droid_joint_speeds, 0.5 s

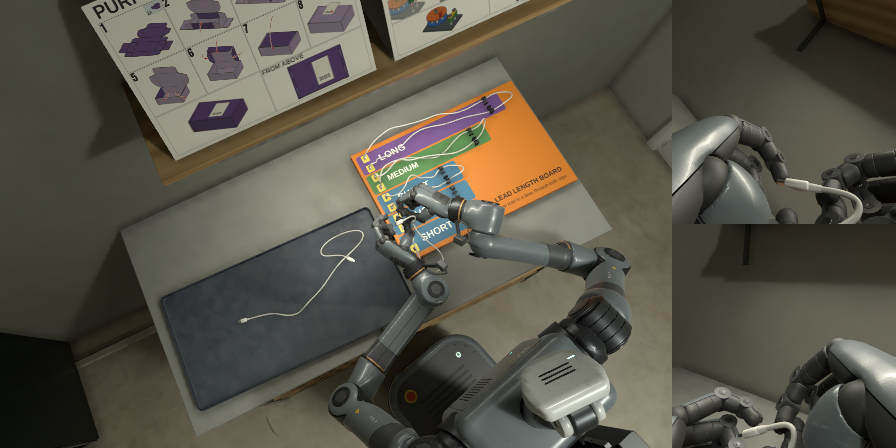R joints 4 46 -19 134 24 -42 59, 552 -120 206, 35 60 -72, 90 -2 43, 0, tips 13 43 104, 23 41 105, 6 45 63, -14 42 56. L joints 38 21 -74 96 -53 -76 173, 562 -103 183, 77 -63 -11, -63 -74 -21, 11, tips 18 -27 107, 26 -65 109, 6 -44 75, -13 -40 67. Torso joints 649. Base. Camera 286 218 1508, 25 -14 -96, -63 -77 -5

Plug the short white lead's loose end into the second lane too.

[0.00, 0.01, 0.01, 0.01, 0.01, 0.00, 0.00, 1.00, 0.000, 0.000, 0.000, 0.000, 0.000, 0.000, 0.000, 0.000, 0.000, 0.000, 0.000, 0.000, 0.00, 0.00, 0.00, 0.00, 0.00, 0.00, 0.00, 0.90, 0.000, 0.000, 0.000, 0.000, 0.000, 0.000, 0.000, 0.000, 0.000, 0.000, 0.000, 0.000, 0.000, 0.000, 0.000, 0.000]
